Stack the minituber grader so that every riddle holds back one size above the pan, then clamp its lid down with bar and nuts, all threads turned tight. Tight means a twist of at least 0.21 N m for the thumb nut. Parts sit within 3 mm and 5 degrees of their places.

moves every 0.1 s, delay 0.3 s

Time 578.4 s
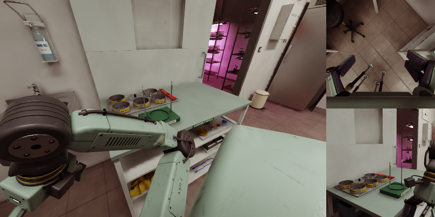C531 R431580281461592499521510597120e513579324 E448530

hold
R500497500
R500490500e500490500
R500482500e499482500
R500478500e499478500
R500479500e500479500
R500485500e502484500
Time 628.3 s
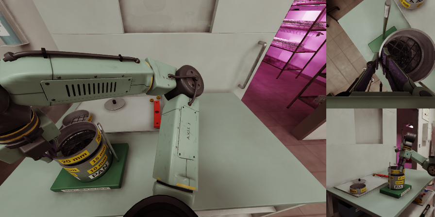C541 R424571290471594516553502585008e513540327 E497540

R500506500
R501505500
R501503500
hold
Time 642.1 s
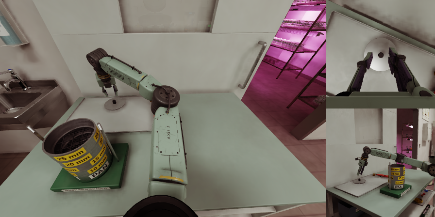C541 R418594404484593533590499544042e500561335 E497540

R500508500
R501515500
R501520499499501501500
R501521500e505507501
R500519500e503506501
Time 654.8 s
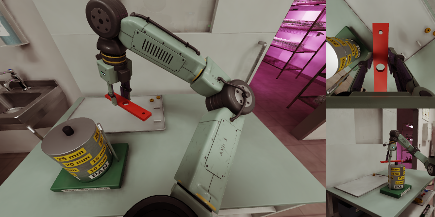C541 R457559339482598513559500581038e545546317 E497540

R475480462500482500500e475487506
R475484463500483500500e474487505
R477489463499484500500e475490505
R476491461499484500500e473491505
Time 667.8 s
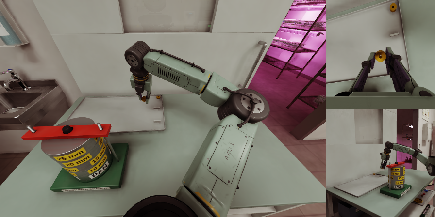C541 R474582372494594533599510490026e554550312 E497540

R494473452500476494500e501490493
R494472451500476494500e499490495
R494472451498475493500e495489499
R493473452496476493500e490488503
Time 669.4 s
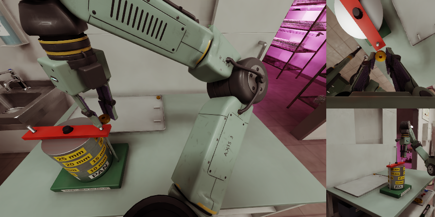C541 R460548302500600502551498586026e539529310 E497540

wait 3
R499500501
R497500502
R494501504
R492501505
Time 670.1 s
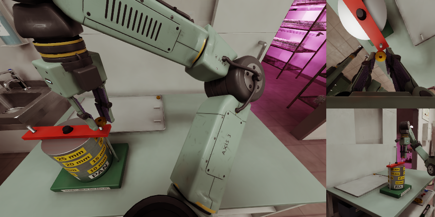C541 R459548301500600500551500586026e538529311 E497540

R492502505
R494502504
R496503503500500500500
R499504502500499500500
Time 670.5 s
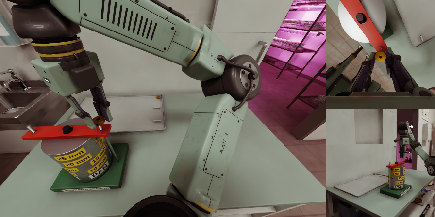C541 R456549303500600500551500586026e536529312 E497540

R500506501500493500500e499505504
R500507500500486500500e497509508
R500508500500479500500e493516514
R500509500500473500500e491519516
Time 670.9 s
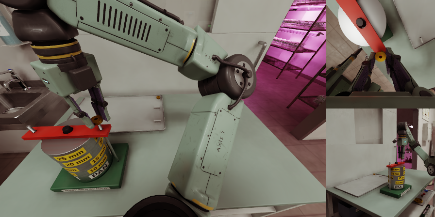C541 R455550304500600500550500587026e535529313 E497540

R500507500500475500500e493514511
R500506500500482499500e497507506
R500504500499490500500e499503502
R500502500e500502501
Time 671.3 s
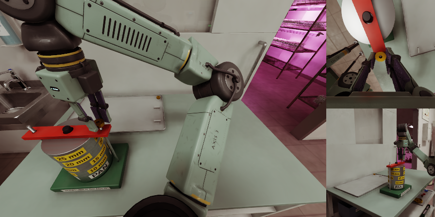C541 R455553304500600500523500597026e533535318 E497540

R500501501
R500501501500500500500
hold
hold
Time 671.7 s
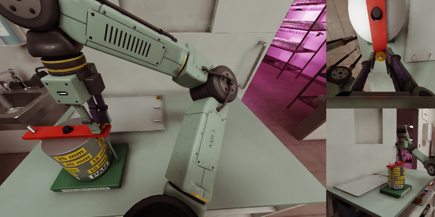C541 R455555304500600499505501600026e532537320 E497540

R500501500500511500500
R500501500500524500500e511485486
R500501500500539500500e516475476
R500501500501549499500e514477477
R500501500501555499500e507487486
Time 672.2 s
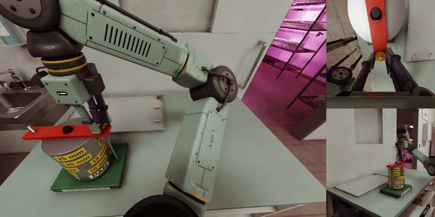C541 R455555304500600499511501599026e533537319 E497540

R500501500500555500500e502496495
R500501500500556500500e501499499
R500501500500555499500e500499500
R500501500500554499500e500500500
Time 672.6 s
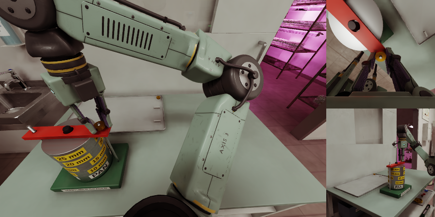C541 R455555304500600500570500572026e538529311 E497540

R500501500500555499500e500499499
R500501500500554499500e500499499
R500501500500555499500e500499500
R500501500500556499500e499499500
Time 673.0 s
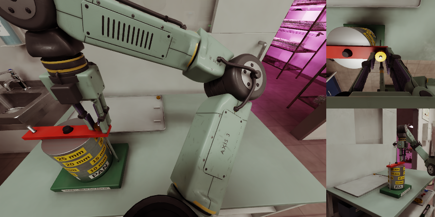C541 R455555304500600499600500496026e538528311 E497540

R500501499500554499500e499500500
R500501499500555499500e497503503
R500501499500555499500e497503504
R500501499500555499500e499501502
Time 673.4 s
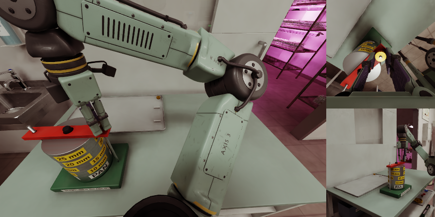C541 R454555304500600500566500425026e538528310 E497540

R500501499500554500500e500500500
R500501500500556500500e500500500
R500501500500554500500e500499500
R500501500500556500500e500499500
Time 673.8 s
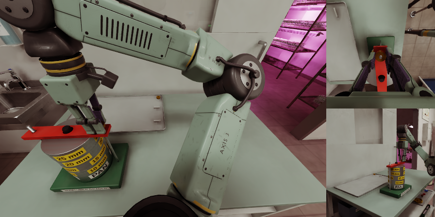C541 R454555304500600500490500400026e537528311 E497540

R500501500500554500500e500500500
R500501500500555500500e500500499
R499501500500554500500e500500499
R499501500500556500500e500500500
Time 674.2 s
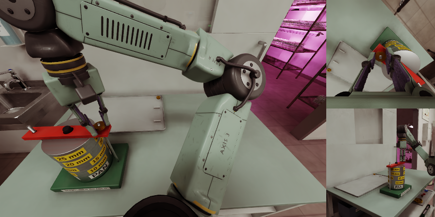C541 R454556304500600500420500440026e538528311 E497540

R500501500500555500500e500500500
R500500500500554500500e500499499
R500500500500552499500e504489489
R499500500500544499500
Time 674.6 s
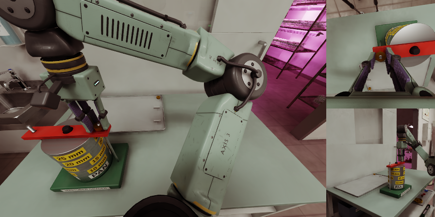C541 R454555304500600500402500518026e538528310 E497540

R499500500500532500500e505487485
R500500500500516500500
R500500500500505500500
hold
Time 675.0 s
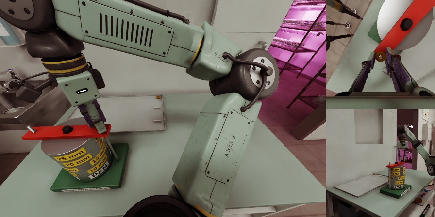C541 R454556304500600500440501580026e540524306 E497540

hold
R499500500500489500510
R499500500500476500500
R500500500500461500500
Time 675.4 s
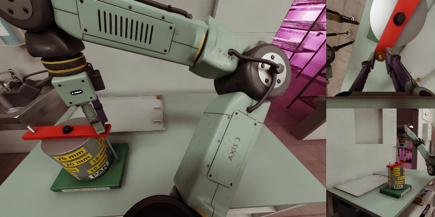C541 R455555304500600500453500588026e540522304 E497540

R501500500500452500500
R500501500500448500500
R499501500500446500500e484524523
R500500500500446500500e492509509
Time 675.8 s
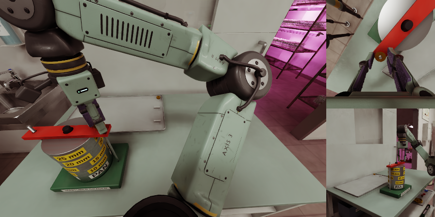C541 R455555304500600500426500567036e538528311 E497540

R501499500500446499500e498500501
R500500499500447499500e499499500
R499500500500446500500e500500500
R500500500499446500500e501499499
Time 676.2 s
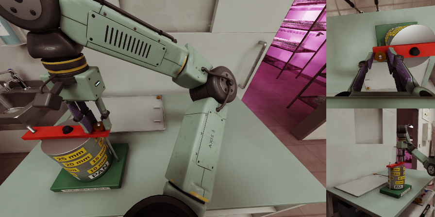C541 R455556304500600500400500494036e532538320 E497540

R501500500499446500500e501499499
R500500500500447500500e500500500
R500500500500445501500e500500500
R500500500500446500500e500500500
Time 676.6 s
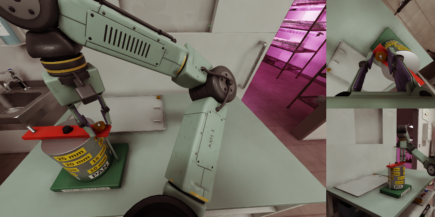C541 R455555304501600500435500424036e532538320 E497540

R500500500500447500500e500499499
R500500500500447500500e500499499
R500500500500445500500e501500500
R500500500500446500500e500500500
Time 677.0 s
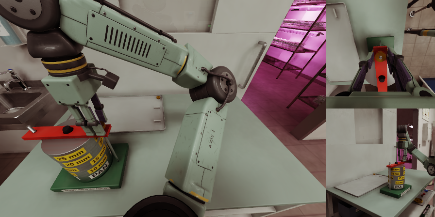C541 R455555304500600500509500400036e532538320 E497540

R500500500500445500500e500500500
R500500500499446500500e500500500
R500500499499446500500e500500500
R500500500500447500500e501500500
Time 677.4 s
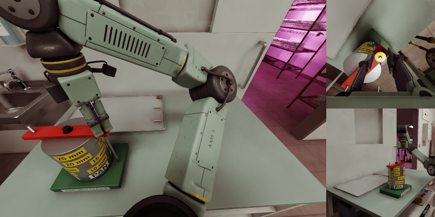C541 R455555304501600500578500437036e532538320 E497540

R500500500500445501500e501499499
R500500500500446501500e501500500
R500500500500447500500e500500500
R500500500500446500500e499500500
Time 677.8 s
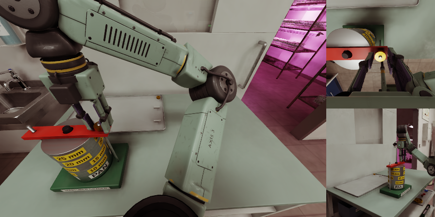C541 R455555304501600500599499513036e532538320 E497540

R500500500500449500500e500500500
R500500500500458500500e500499500
R500500500500471500464e501499499
R500500500500494500500e505493493
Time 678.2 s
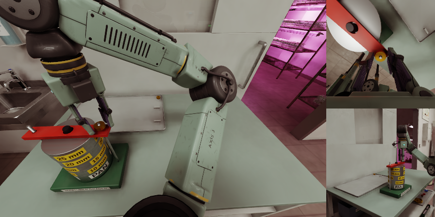C541 R455555304500600500559500581036e532538320 E497540

R500500500500518500500
R500500500500537500500e515476477
R500500500500550500500e514476476
R500500500500555500500e507487486
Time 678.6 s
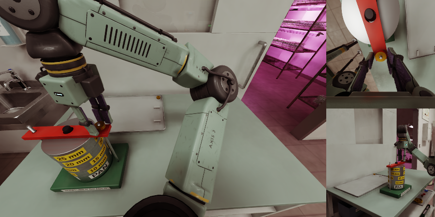C541 R455555304500600500523500597032e533536319 E497540

R500500500500555500500e502496496
R501500500500557500500e501498498
R501500500500557500500e500498498
R501500500500555499500e500499499
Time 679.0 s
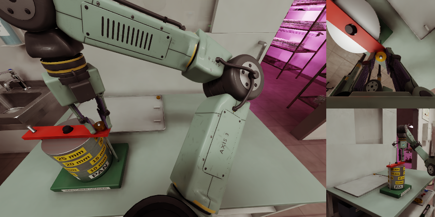C541 R455555304500600500578500562026e538528311 E497540

R501500500500555499500e498502503
R501500500500556499500e498502503
R501500500500556499500e499500501
R501500500500556499500e500499499
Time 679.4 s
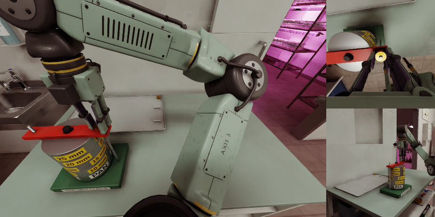C541 R454555304500600499599500484026e538528310 E497540

R501500500500556499500e500499499
R501500499500557499500e500498498
R501500499500555499500e500498498
R501500499500557499500e500498499
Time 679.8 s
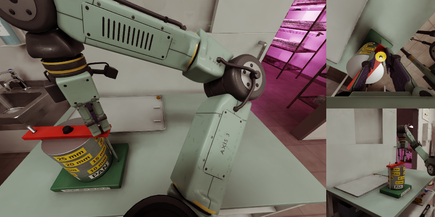C541 R454556304500600500555500416026e538528311 E497540

R501500499500556499500e499502503
R501500499500556499500e498503504
R501500499500555500500e499501501
R501500499500557500500e500499499
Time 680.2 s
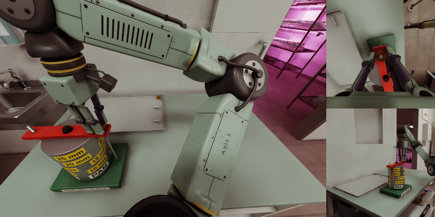C541 R454556304500600500474500404026e538528310 E497540

R501500499500556500500e500499499
R500500499500555500500e500499499
R500500499500555500500e500499499
R500500499500555500500e500499499
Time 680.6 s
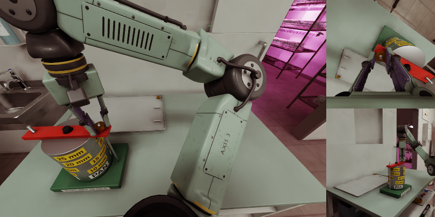C541 R455556304500600500410500456026e538528310 E497540

R500500499500555500500e500498499
R500500499500555500500e502495495
R500500499500554500500
R500500499500544500500e506484482
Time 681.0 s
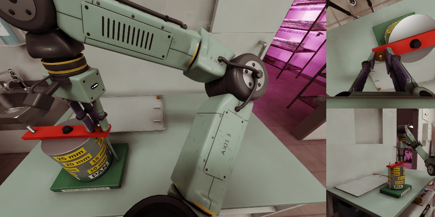C541 R455556304500600500407500537026e538528310 E497540

R500500500500531500500e501493492
R500500500500517500500
hold
hold
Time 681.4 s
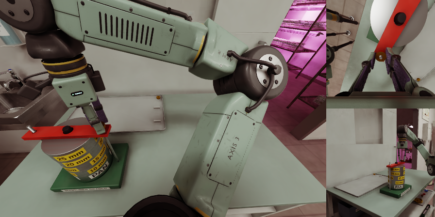C541 R455556304500600500458500591026e540523305 E497540

R500500500500488500510
R500500500500475500500
R500500500499461500500
R500500500499451500500
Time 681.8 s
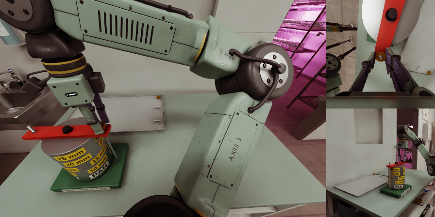C541 R455556304500600500472500596026e541522304 E497540

R499500500500446500500
R499500500500443500500e483524524
R500500500500445500500e492509509
R501500500500445500500e498501501
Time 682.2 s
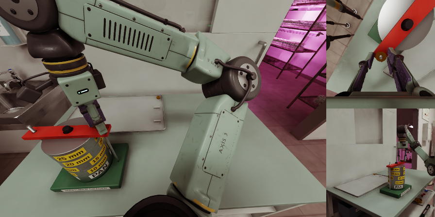C541 R455556304500600499427500569036e537532314 E497540

R500500500500444500500e500499499
R500500500500445500500e500499499
R500500500500444500500e500499500
R500500500500443500500e500500500
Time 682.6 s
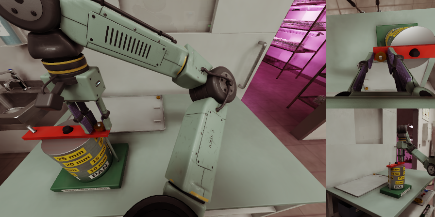C541 R455556304500600499400500490036e532538320 E497540

R500500500500444500500e500500500
R500500500500445500500e500500500
R500500500500445500500e500499500
R500500500500443500500e501500500
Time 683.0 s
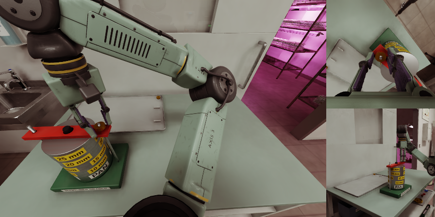C541 R455556304500600500440500420036e532538320 E497540

R500500500500444500500e501500499
R500500500499445500500e501500499
R500500500499445500500e500500500
R500500500500444500500e500499500
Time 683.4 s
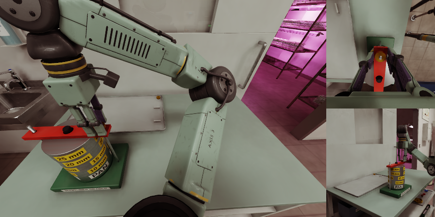C541 R455556304501600500519500402036e532538320 E497540

R500500500500444501500e500500500
R500500500500443501500e500500500
R500500500500445500500e500500500
R500500500500444500500e500499499
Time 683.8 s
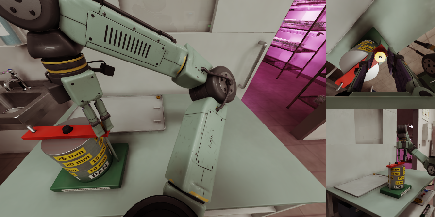C541 R455556304501600500585499448036e532538320 E497540

R500500500500443500500e500499499
R500500500500444500500e500500500
R500500500500444500500e500500500
R500500500499447500500e500500500
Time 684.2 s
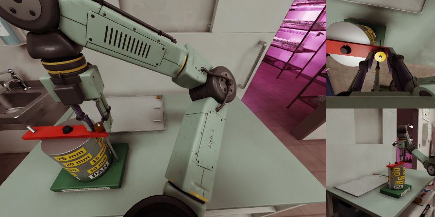C541 R455556304500600500596500529036e532538320 E497540

R500500500499456500500e500500500
R500500500500470500464e501498499
R500500500500495500500
R500500500500518500500e510486487
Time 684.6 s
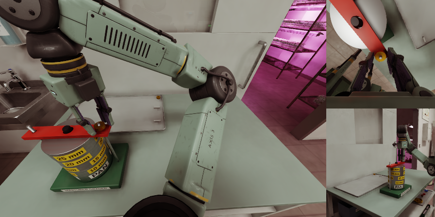C541 R455556304501600500544500590036e532538320 E497540

R500500500500537500500e516476476
R500500500501550500500e515476475
R500500500501555500500e507487486
R500500500500556500500e502495496
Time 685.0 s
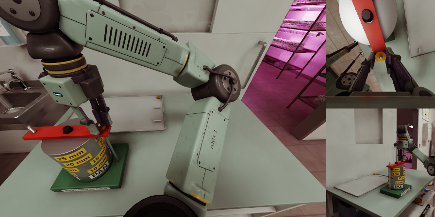C541 R455556304501600499532500595027e534535318 E497540

R500500500500557500500e501498498
R501500500500557500500e501499499
R501500500500556499500e500499499
R501500500500556499500e500498499
